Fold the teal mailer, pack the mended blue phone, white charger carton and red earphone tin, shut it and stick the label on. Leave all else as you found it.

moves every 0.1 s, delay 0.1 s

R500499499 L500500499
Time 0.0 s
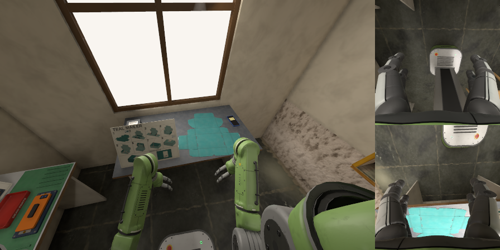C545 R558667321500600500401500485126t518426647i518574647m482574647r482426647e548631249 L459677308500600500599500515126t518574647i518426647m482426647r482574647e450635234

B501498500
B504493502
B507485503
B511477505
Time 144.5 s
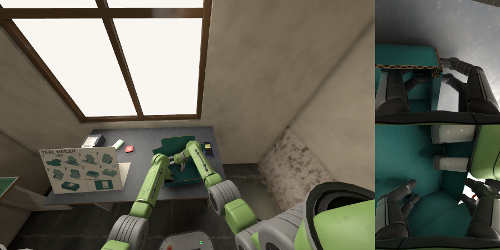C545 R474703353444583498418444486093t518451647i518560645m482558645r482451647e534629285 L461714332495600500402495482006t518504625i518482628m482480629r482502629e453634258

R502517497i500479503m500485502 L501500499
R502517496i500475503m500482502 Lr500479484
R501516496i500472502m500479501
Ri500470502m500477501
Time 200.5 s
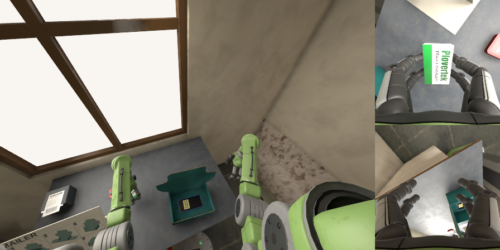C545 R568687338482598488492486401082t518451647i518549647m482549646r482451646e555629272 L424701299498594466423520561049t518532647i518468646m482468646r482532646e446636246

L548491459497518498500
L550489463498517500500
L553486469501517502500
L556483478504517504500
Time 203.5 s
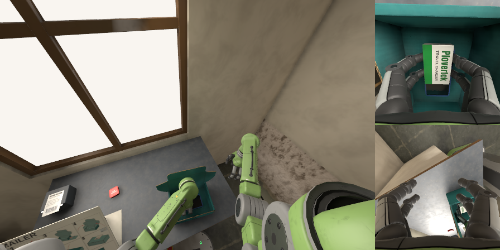C545 R568686338482598488492486401082t518451647i518549647m482549646r482451646e555628272 L496715298492600498476500597049t518532647i518468646m482468646r482532646e454641239

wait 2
Lt500492498i500511498m500511498r500489498
Lt500499500i500501500m500501500r500499500
Lt500501500i500499500m500499500r500501500
Lt500501500i500499500m500499500r500501500
Lt500502500i500499500m500499500r500502500
Lt500502500i500498500m500498500r500502500
Lt500508500i500492500m500493500r500508500
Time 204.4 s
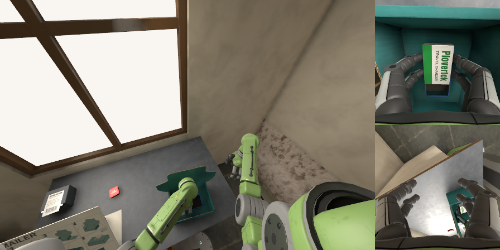C545 R568686338482598488492486401082t518451647i518549647m482549646r482451646e555628272 L495715297492600498476500597056t518536647i518464646m482464647r482536647e454641239

Lt500506500i500493500r500506500
Li500495500
Li500499500m500498500
hold
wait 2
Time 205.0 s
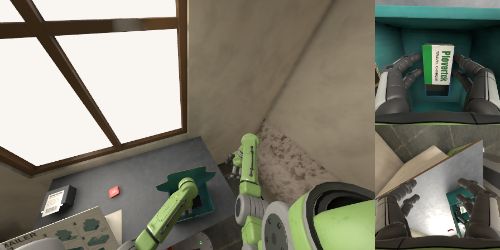C545 R568686338482598488492486401082t518451647i518549647m482549646r482451646e555628272 L495715297492600498476500597067t518541647i518459646m482459647r482541646e454641239

L499499499
L499497499
L500494499
L500487499
L500478499
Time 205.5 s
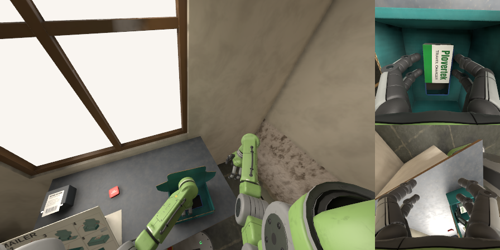C545 R568686338482598488492486401082t518451647i518549647m482549646r482451646e555628272 L496712297492600498476500597067t518541647i518459646m482459647r482541646e454640238

L500466498
L500455496
L500460495
L500480497
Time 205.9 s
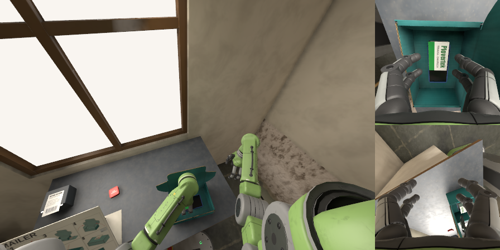C545 R568686338482598488492486401082t518451647i518549647m482549646r482451646e555628272 L496695296492600499476499597067t518542647i518459646m482459647r482541646e453636237

hold
hold
hold
B498493498
